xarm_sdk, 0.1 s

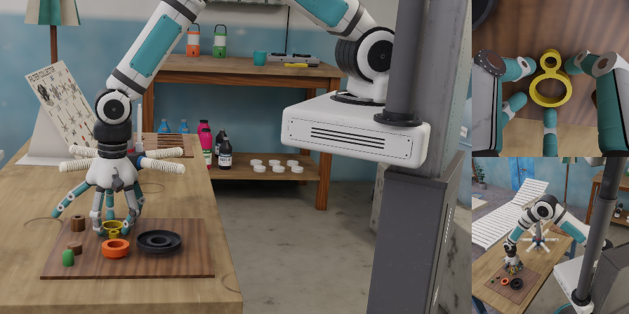R 457 387 15, 0 0 -100, 99 -14 0, 115, tips 0 -39 146, 37 -12 147, 69 95 129, -23 31 147, -37 -12 147. Base. Camera -267 1235 482, 44 -85 -27, -88 -47 6
arm.set_servo_cartesian([457.1, 387.3, 15.5, 179.9, -0.3, 82.2])
arm.set_gripper_position(616)
arm.move_thumb(0.0, -39.1, 146.4)
arm.move_index(37.2, -11.9, 146.7)
arm.move_middle(69.3, 95.4, 128.8)
arm.move_ring(-23.1, 31.2, 146.7)
arm.move_little(-36.9, -11.6, 146.6)
base.move(0.0, 0.0, 0.0)

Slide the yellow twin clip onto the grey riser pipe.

arm.set_servo_cartesian([457.2, 387.5, 15.4, 179.9, -0.3, 82.1])
arm.set_gripper_position(547)
arm.move_thumb(0.0, -30.1, 146.4)
arm.move_index(27.2, -8.9, 146.7)
arm.move_middle(68.9, 94.6, 129.3)
arm.move_ring(-16.1, 23.2, 146.7)
arm.move_little(-26.9, -8.6, 146.6)
base.move(0.1, -0.1, 0.0)
